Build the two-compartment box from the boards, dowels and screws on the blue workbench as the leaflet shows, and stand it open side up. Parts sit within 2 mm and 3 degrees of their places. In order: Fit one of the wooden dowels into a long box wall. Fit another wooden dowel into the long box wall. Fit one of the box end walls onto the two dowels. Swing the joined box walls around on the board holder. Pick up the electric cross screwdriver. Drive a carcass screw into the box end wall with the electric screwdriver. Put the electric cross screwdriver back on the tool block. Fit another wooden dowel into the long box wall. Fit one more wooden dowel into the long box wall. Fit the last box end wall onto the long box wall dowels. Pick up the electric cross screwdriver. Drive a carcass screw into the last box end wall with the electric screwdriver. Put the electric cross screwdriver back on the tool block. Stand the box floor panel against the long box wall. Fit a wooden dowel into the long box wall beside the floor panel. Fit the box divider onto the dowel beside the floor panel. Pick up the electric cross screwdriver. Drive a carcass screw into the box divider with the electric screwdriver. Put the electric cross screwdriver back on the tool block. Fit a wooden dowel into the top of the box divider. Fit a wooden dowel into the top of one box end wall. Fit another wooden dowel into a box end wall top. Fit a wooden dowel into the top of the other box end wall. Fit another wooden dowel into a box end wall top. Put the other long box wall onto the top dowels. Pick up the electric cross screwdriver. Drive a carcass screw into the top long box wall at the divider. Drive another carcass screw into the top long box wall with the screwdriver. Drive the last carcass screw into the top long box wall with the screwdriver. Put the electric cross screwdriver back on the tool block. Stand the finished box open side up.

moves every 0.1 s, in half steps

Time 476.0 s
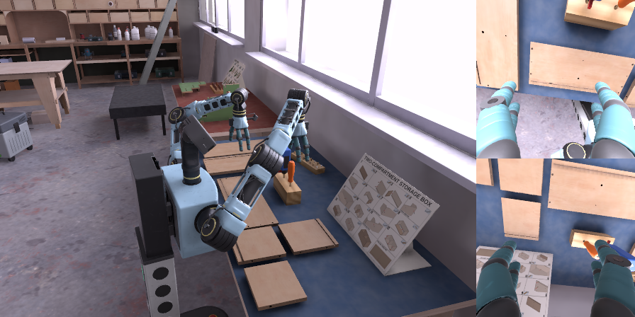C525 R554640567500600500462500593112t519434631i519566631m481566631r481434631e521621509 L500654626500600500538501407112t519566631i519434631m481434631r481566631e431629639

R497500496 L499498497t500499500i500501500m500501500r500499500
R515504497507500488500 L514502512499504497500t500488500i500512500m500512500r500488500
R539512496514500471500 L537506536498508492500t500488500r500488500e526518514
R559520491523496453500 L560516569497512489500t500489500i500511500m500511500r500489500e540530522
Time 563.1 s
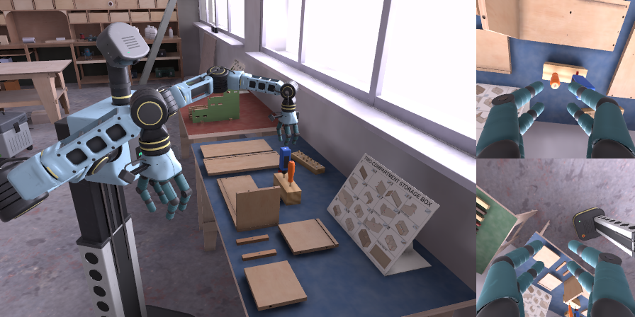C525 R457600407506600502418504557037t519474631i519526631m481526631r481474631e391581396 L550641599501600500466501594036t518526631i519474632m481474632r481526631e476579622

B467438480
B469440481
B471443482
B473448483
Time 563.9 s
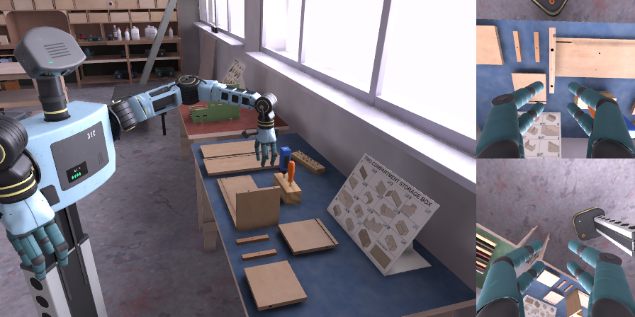C525 R414600368506600502424504565037t519474631i519526631m481526631r481474631e346581362 L524640551501600500475500597036t518526631i519474632m481474632r481526631e452579579

B492484495
B496493498
hold
hold
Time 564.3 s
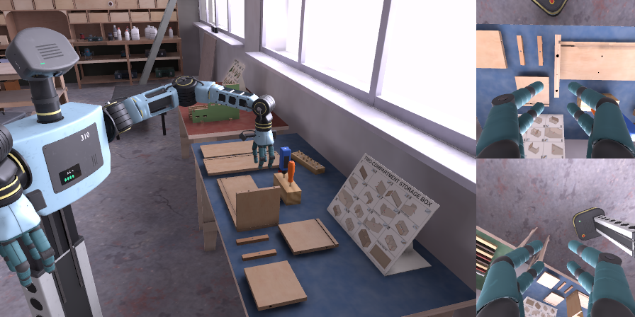C525 R411600366506600502424503565037t519474631i519526631m481526631r481474631e341581359 L522641548501600500475500597036t518526631i519474632m481474632r481526631e449579574

hold
hold
hold
hold
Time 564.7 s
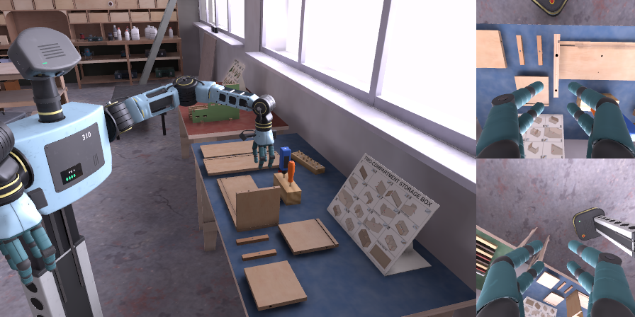C525 R411600366506600501424504565037t519474631i519526631m481526631r481474631e341581359 L522641548501600500475501597036t518526631i519474632m481474632r481526631e449579575

hold
hold
hold
hold
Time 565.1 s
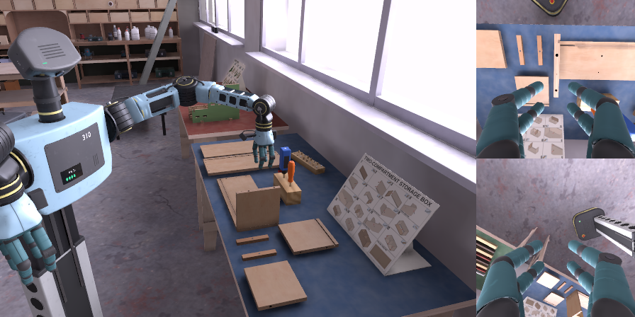C525 R411600367506600501424504565037t519474631i519526631m481526631r481474631e341581359 L522641548501600500475501597036t518526631i519474632m481474632r481526631e449579575

hold
hold
L496534500e504520500
L495570502e506532501
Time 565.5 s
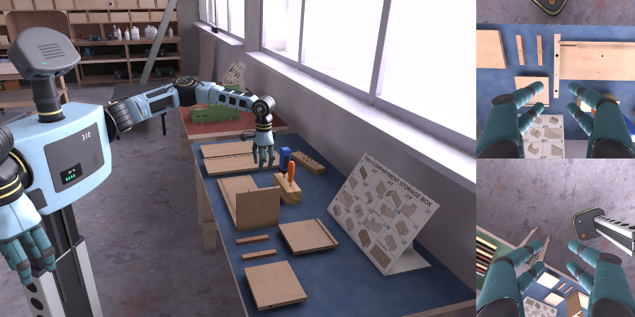C525 R411600366506600502424504565037t519474631i519526631m481526631r481474631e341581359 L522643548501600500475500597036t518526631i519474632m481474632r481526631e449579575

L494602503e510540499
L495608504e512542495
L495594502e511534492
L495572502
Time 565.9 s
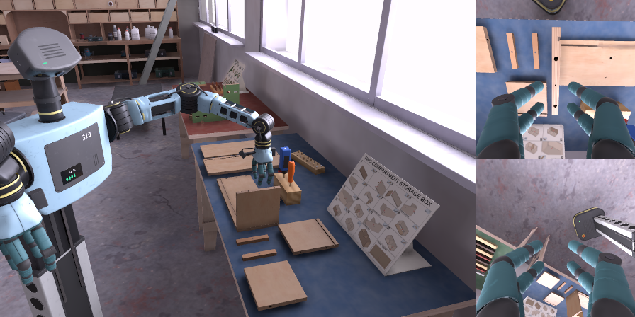C525 R412600367506600501424504565037t519474631i519526631m481526631r481474631e341581359 L522660548501600500475500597036t518526631i519474632m481474632r481526631e451586575

L495542502
L495520502500500500500
hold
L497500501
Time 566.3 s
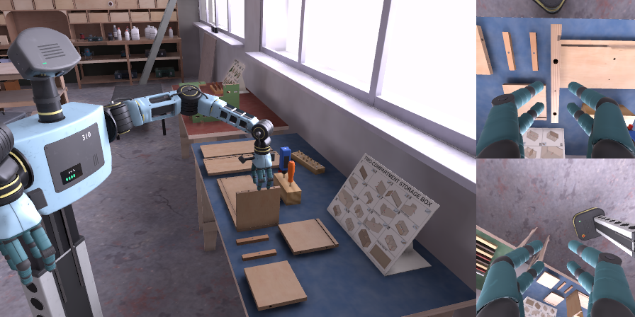C525 R411600366506600502424504565037t519474631i519526631m481526631r481474631e341581359 L521664549500600500475500597036t518526631i519474632m481474632r481526631e451588574

hold
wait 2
L498518499t500499500i500502500m500502500r500499500
L498536499501502498500t500491498i500515496m500515496r500486497
L498552499t500497500i500502500m500503500r500497500
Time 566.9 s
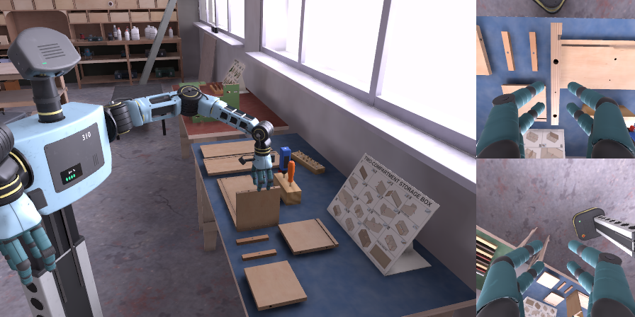C525 R411600366506600501424504565037t519474631i519526631m481526631r481474631e341581359 L521666548500600500475500597029t518523631i519478631m481478631r481523631e452589573

L500556500t500488496i500517494m500518494r500482494
L499556502t500502501i500495501m500495501r500504501
L499554502t500504501
L497548501i500490503m500490503r500509503
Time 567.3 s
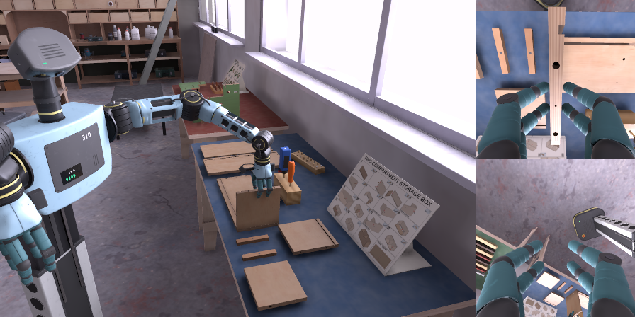C525 R411600366506600502424504565037t519474631i519526631m481526631r481474631e341581359 L522676548501600500476500597023t518520631i519481630m481481630r481519630e453592571

L497538501i500495501m500495501r500504501
L497524501i500498500
hold
hold
